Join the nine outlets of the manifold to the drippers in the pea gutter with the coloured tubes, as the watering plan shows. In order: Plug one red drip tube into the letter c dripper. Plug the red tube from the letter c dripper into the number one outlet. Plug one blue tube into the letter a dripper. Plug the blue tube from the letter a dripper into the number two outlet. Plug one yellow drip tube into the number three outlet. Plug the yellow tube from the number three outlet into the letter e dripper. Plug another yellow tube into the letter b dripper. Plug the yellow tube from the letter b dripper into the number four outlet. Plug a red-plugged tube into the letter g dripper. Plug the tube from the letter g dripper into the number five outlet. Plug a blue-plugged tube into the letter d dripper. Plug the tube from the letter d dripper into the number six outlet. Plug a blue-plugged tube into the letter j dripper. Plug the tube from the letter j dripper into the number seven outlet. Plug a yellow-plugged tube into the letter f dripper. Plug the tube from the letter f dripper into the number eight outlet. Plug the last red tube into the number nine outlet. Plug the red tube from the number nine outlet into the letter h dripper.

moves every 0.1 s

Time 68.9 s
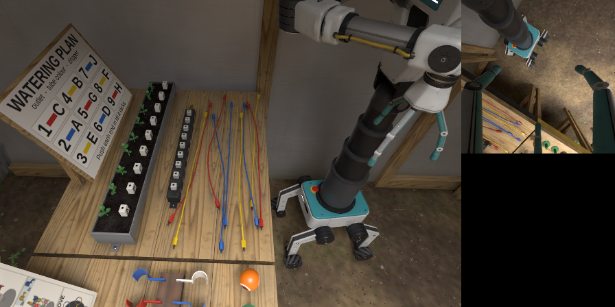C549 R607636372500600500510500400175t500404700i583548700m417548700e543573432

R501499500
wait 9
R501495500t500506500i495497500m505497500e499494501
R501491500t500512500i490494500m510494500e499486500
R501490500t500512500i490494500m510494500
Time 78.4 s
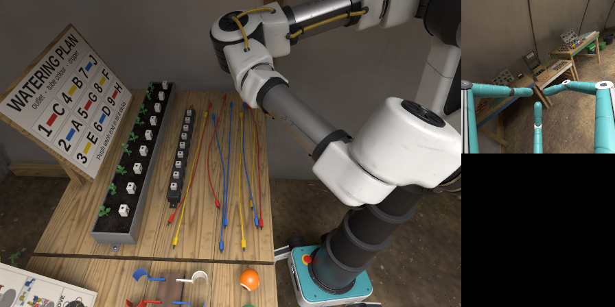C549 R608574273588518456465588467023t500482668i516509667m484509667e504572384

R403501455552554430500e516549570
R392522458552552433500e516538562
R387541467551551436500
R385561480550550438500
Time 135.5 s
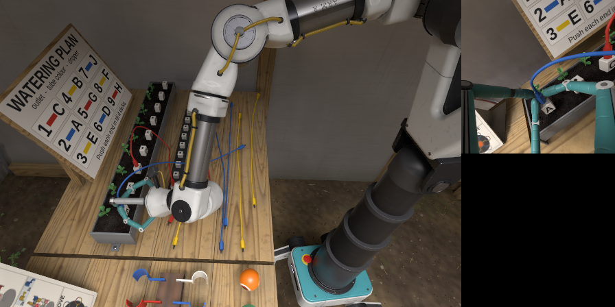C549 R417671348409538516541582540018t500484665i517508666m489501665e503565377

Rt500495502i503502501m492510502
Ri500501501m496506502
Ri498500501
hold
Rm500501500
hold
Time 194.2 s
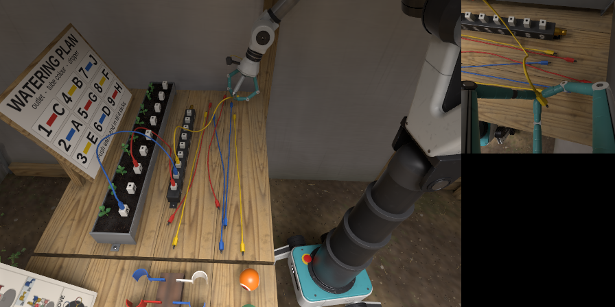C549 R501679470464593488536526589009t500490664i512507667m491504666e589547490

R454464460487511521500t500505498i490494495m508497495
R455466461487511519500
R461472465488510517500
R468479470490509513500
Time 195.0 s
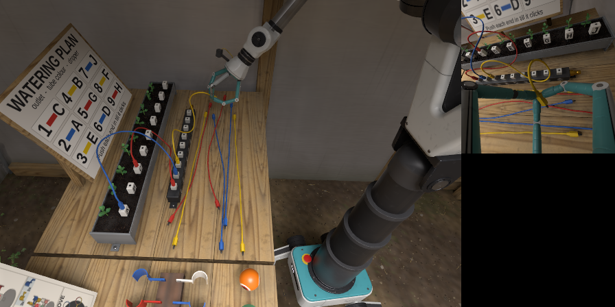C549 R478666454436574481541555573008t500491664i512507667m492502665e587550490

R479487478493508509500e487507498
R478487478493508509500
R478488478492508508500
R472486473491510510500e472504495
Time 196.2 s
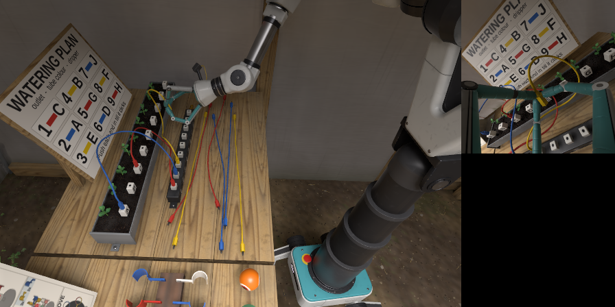C549 R438652429407537499535588533008t500491664i512507667m492502665e554564479

R454521484508510511500
R460527490510507508500
R466528494510505506500
R473525497507503504500
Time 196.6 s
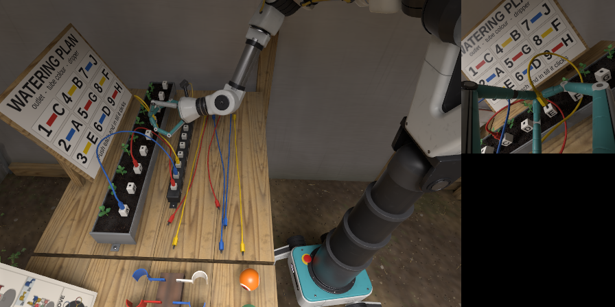C549 R425660426405528509530587539008t500491664i512507667m492502665e540575467

R480522498505502502500
R487515499
hold
hold
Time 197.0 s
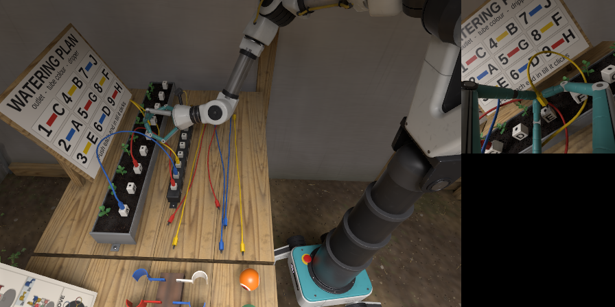C549 R420665426404527511529586541008t500491664i512507667m492502665e536581461

hold
hold
R498501494501500499500e494499495
R495503490502500497500t500503499i490494495m507499497
R494504489t500502500i491495496m506499498
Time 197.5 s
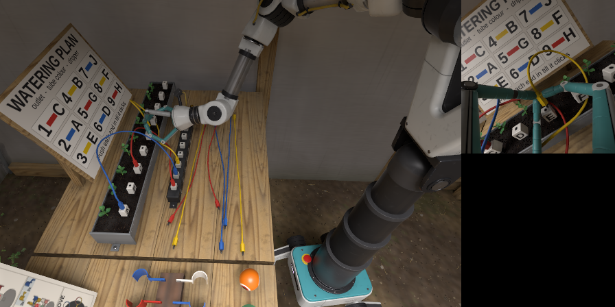C549 R420666425405528511530586542008t500491664i512507667m492502665e534581459

R495504492502500498500i492495497m505500499
R498505497
R499505498
R499505498i493496496m505500498
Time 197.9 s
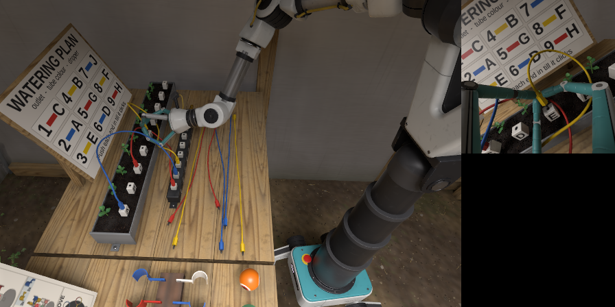C549 R418668424405529512532585543008t500490665i512507668m492502666e533581457

R499504498
R500503499
Rt500502500i493496497
R503501500500500497500
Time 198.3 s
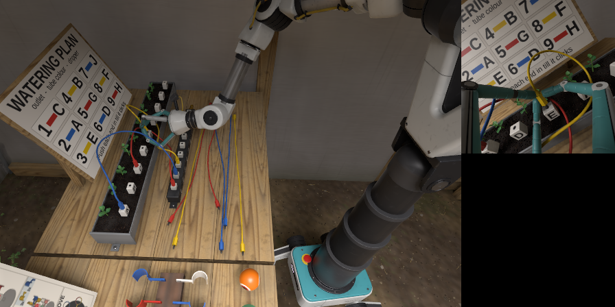C549 R418670424405530512532585543009t500490666i512507668m492502666e532582456

R505500499500500493500
R507500499500500491500
R508500499500499490500
R507500499499499492500
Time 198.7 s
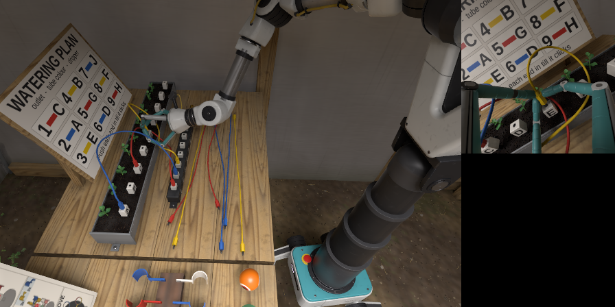C549 R419670424408537511538582543009t500489666i512507668m492501667e533580458

hold
R504500499500500498500
R503500499
hold
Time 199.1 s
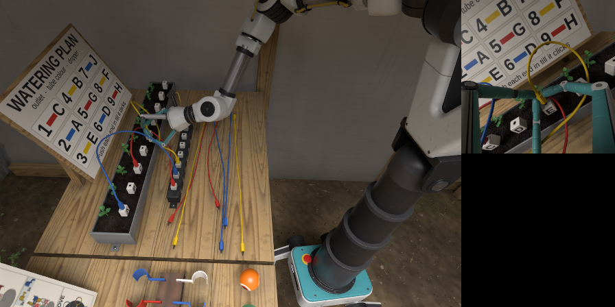C549 R420670424409541511541581543009t500490666i512507668m492501667e533578460

hold
R503501499t500505497i489494494m508499495
R504502499t500509495i485492491m512497493
R504504499t500510494i484491490m513496492
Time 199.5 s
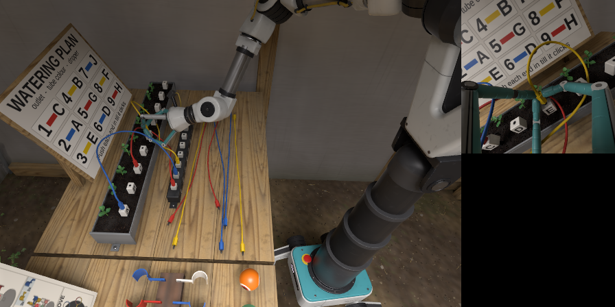C549 R420671423409541511541580543007t500491665i512506668m493501667e533578459

R504506499t500509495
R503508499
R503510499
R504511499
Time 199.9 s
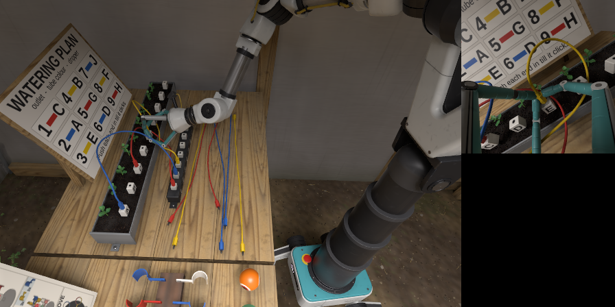C549 R420672423409540511541581543006t500491664i512506668m494499666e533579459

R505510500
R504508499
R503506499
R501506499
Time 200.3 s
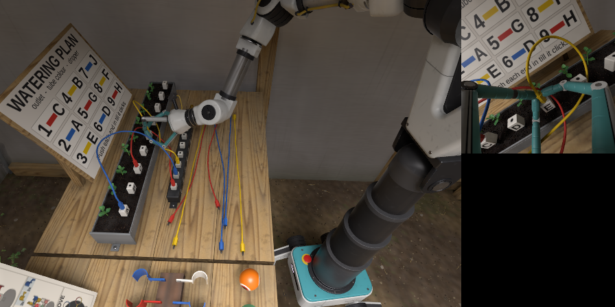C549 R420673423409540511541581543007t500490664i513505668m495498666e533580458

hold
R501506500
R502506501
hold
R503506500
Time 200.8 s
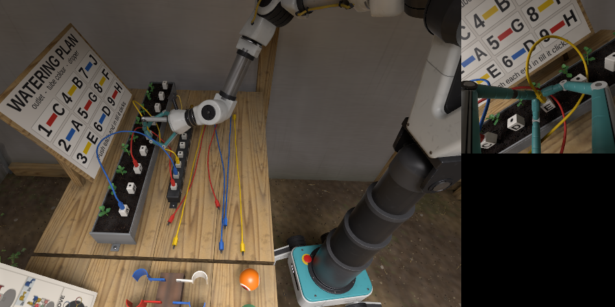C549 R420673423409540511541580543007t500490664i513505668m495498665e533580458

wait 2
R502501500
R501498500t500509496i483493491m510499494
R501496500t500505498i488495493m505502496
R501496500t500496501i497500497m496507499
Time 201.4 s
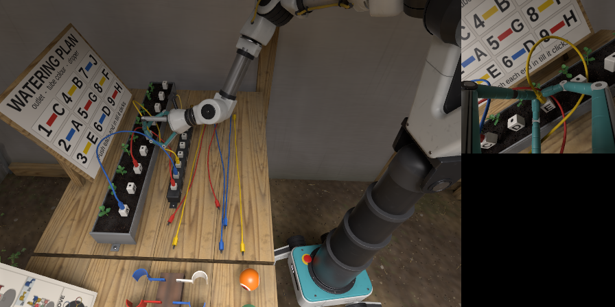C549 R420673423409541511542580543006t500491664i512506668m494499666e533579459

R501495499t500490503i504503499m490510501
R502494499t500489504i506504500m490511502
Rm491510502
Rm494506502
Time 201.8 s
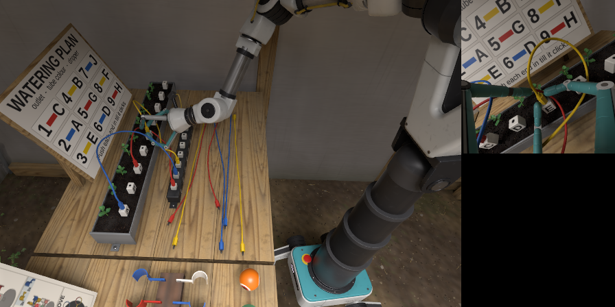C549 R420671423409541511541580543027t500480668i517510668m483509667e533579459

Rt500500499i501500500m496504501
Rt500501499i499500500m498503501
hold
Rm500502501
hold
R503498499m501501501
R506497499
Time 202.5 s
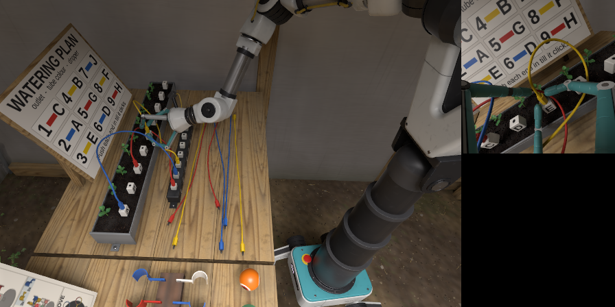C549 R420671423409541511541580543028t500480667i517510668m481511668e533579459

R511495498
R516491498m501500500
R517485497m502500500
R516477497m501498499e507485513
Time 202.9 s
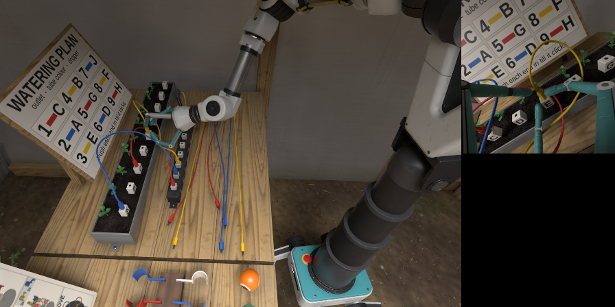C549 R424669423409541511541580543028t500480667i517510668m482512668e535578462

R512467498
R509458498
R505451499500500503500
R503448498500500505500
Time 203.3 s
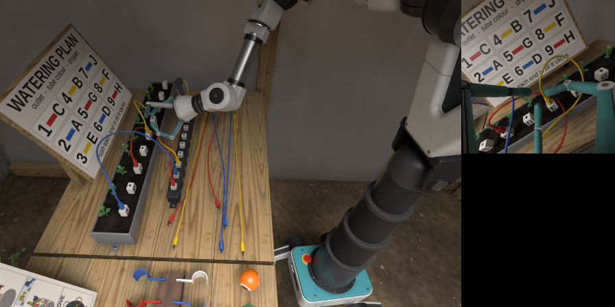C549 R427656423409540511541581543027t500480667i517510668m482510667e538571467

R502448498501500506500
R501450498501500507500
R501455499501500506500
R501460499501500506500e508488509
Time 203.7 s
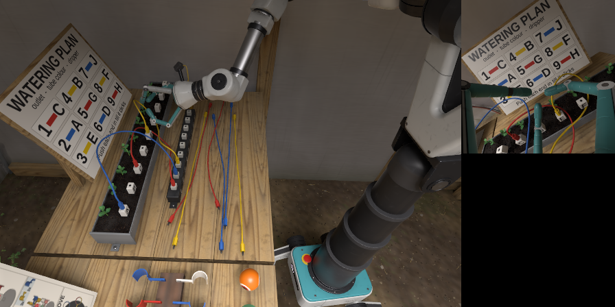C549 R427641423407534511535583543027t500480667i517510668m482510667e541566471

R501472499e505490506
hold
hold
R501497499500500501500
hold
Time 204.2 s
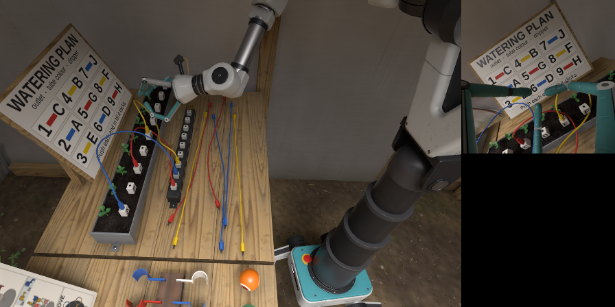C549 R427636422406531512533584544027t500480667i517510668m482510667e542564472

hold
R511499494497500499500t500502500i499499500m502499500
R521500488493501497500t500502499i497498498m503498498
R532501478488502494500t500501500i499499500m502499500
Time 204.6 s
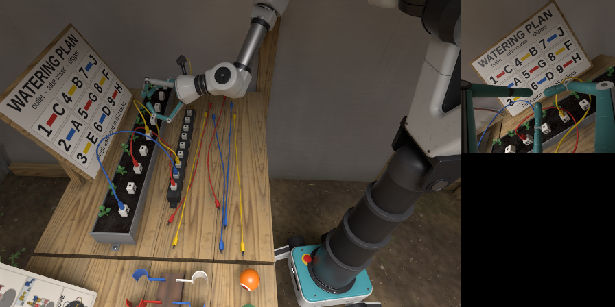C549 R429636421406532511534584542024t500482667i516509667m484509667e543564473

R540502470483503492500t500502499i497498499m503498499
R546503462479504489500t500500501i501500501m500500501
R551505457476504487500
R554507453476504485500i501501501e506499504
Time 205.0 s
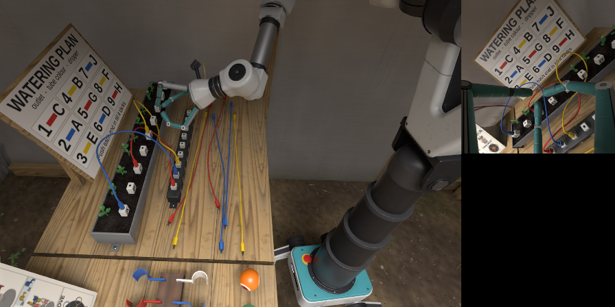C549 R444639409411545505545587519022t500482667i515509667m485509667e546564475

R556510452476505484500
R555515451478505482500
R555519451479505481500
R555522451481505480500
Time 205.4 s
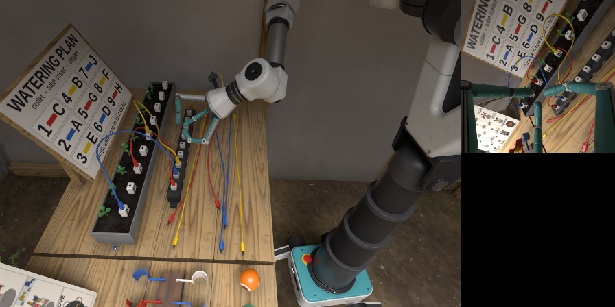C549 R459644395419559498559580498022t500482668i515509668m485509667e546565474

R554524452482505479500
R550526450483507478500e484511486
R545528449484509477500e478513480
R539530446485512476500e471516472
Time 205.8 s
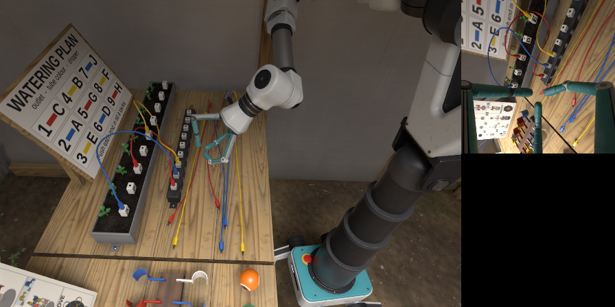C549 R476653380434575490575563479022t500482668i515509668m485509667e541570470

R534532444486515476500e468519466
R531532443488517475500
R530533443490518475500
R529533442492519475500
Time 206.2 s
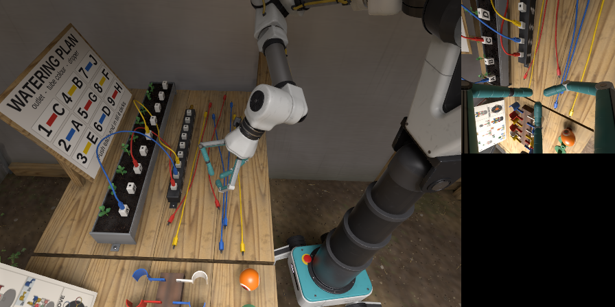C549 R488666360456589488583534456022t500482668i515509668m485509667e530576457

R529533442494520475500
R529533442496522475500
R529533443498523475500
R528535446500522477500
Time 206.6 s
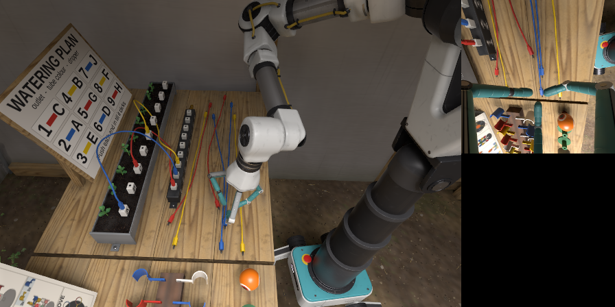C549 R498677342479597491576510435022t500482668i515509668m485509667e521585440

R525537451502521480500e486526443
R521539459504518484500
R517540468505514488500
R513537476505511491500
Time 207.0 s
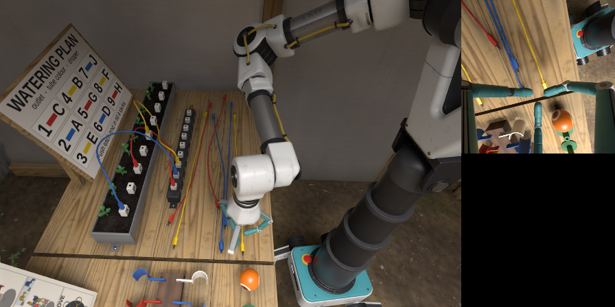C549 R505690330495600497563501422022t500482668i515509668m485509667e517594422

R511532482504508493500
R507521488
hold
hold
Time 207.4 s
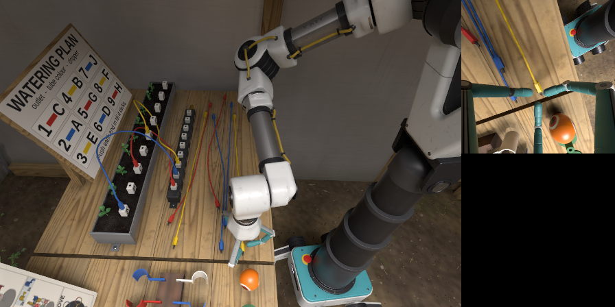C549 R507697327500600500559500419022t500482668i515509668m485509667e518599414

hold
R501500499
hold
R501501500500501500500
R500507503500503500500
R499515506500506500500
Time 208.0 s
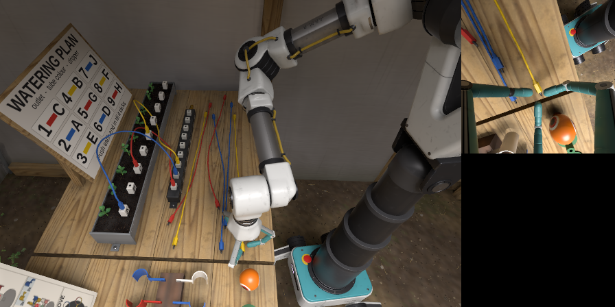C549 R507698327500600500558500418022t500482668i515509668m485509667e518599414

R499520508500507500500
R500520507500506500500
R500518504500504501500
R501515502
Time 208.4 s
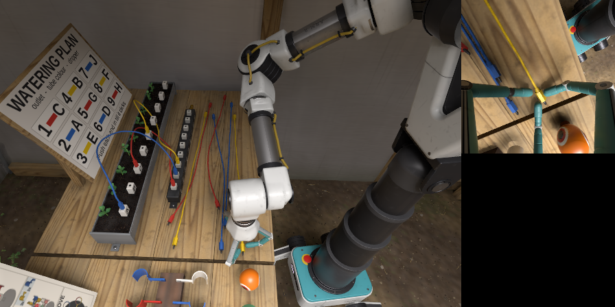C549 R507704329500600500552500415022t500482668i515509668m485509667e520602415

R501510500
hold
hold
hold
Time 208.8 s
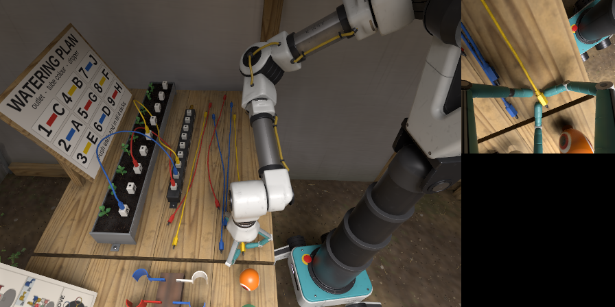C549 R507706330499600500552500414022t500483666i515509667m485509667e521603415

Rt500503502i496497501m504498501
R501503499
Rt500503501m504498500
Rt500504501i501501500m499501500
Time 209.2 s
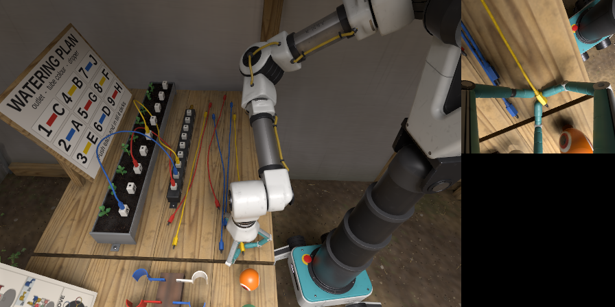C549 R506705330499600500552500414017t500486667i514507668m487507668e521603414

Rt500501500i497499499m503498499
Rt500502498i494497497m505497497
R503501499t500500499
R502497499t500501500
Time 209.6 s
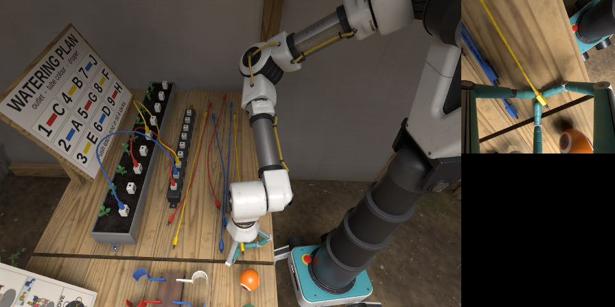C549 R507706329499600500552500414014t500487665i513507666m488506666e521603414

R502491499i495498499m504500499
R502485499
R501478499t500502499
R501474500i494498498
